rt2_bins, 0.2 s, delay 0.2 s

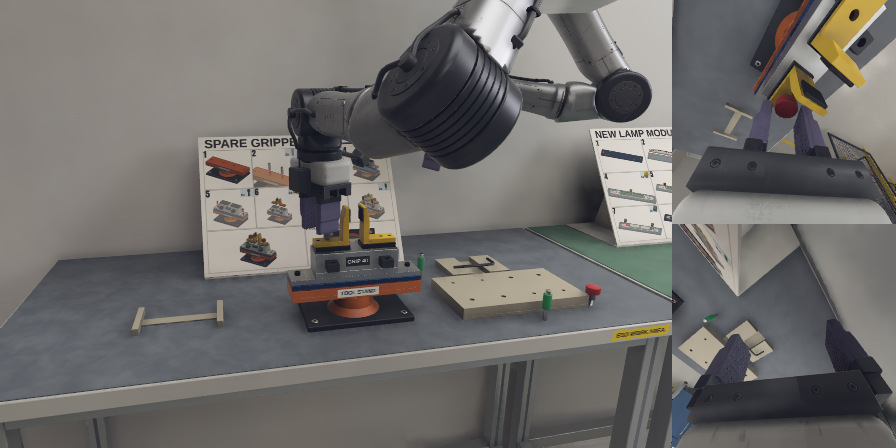R 189 -233 209, 23 0 -97, 0 -100 0, 94. L 357 168 166, 0 0 -100, -75 66 0, 30. Base. Camera 179 923 392, 19 -94 -28, -98 -20 0

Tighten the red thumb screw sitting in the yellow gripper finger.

0 128 128 128 128 128 128 0 128 128 128 128 129 114 255 128 128 128
